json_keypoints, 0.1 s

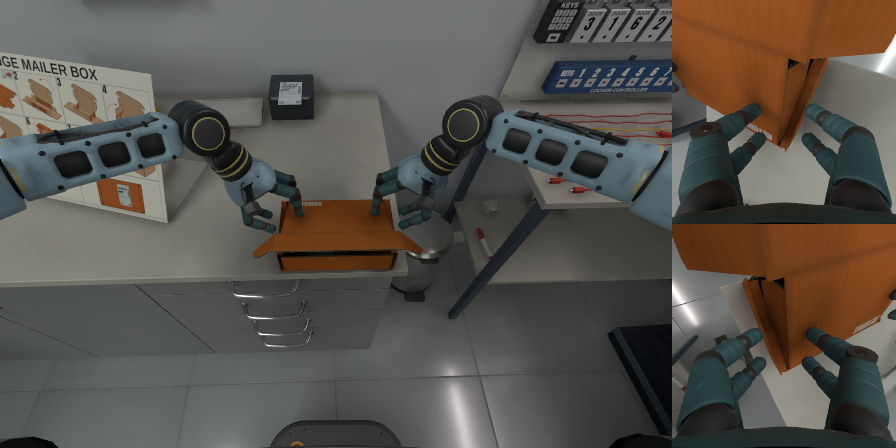R 511 -109 988, -2 40 -91, 24 89 39, 44, tips 18 -30 131, 19 31 131, -19 29 131, -19 -29 131. L 505 102 988, 2 -40 -92, -31 87 -38, 44, tips 19 29 131, 19 -31 131, -19 -29 131, -19 29 131. Base. Head 0 55. Camera 127 0 1489, 57 0 -82, 0 -100 0
{"right": {"points": [513.7, -157.2, 1098.0, 503.7, -137.3, 975.8, 519.0, -80.4, 1000.6], "thumb": [18.3, -29.6, 130.9], "index": [18.6, 30.5, 131.3], "middle": [-18.6, 28.6, 130.9], "ring": [-18.6, -28.9, 130.7]}, "left": {"points": [503.5, 150.3, 1098.1, 495.6, 130.5, 975.7, 515.4, 74.4, 1000.5], "thumb": [18.6, 29.3, 131.1], "index": [18.6, -31.3, 131.4], "middle": [-18.6, -28.6, 131.1], "ring": [-18.6, 28.8, 130.8]}, "base": [0.0, 0.0, 0.000], "head": [-0.004, 0.955]}

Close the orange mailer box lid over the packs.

{"right": {"points": [510.8, -136.7, 1100.3, 505.1, -140.1, 976.9, 513.9, -82.7, 989.2], "thumb": [18.9, -28.9, 130.9], "index": [18.6, 26.3, 131.2], "middle": [-18.6, 27.9, 130.9], "ring": [-18.6, -29.1, 130.7]}, "left": {"points": [503.4, 130.2, 1100.1, 499.2, 127.7, 977.8, 509.7, 82.4, 987.7], "thumb": [18.6, 29.0, 131.1], "index": [18.6, -25.8, 131.3], "middle": [-18.6, -28.9, 131.1], "ring": [-18.6, 29.1, 130.8]}, "base": [0.1, -0.1, 0.000]}
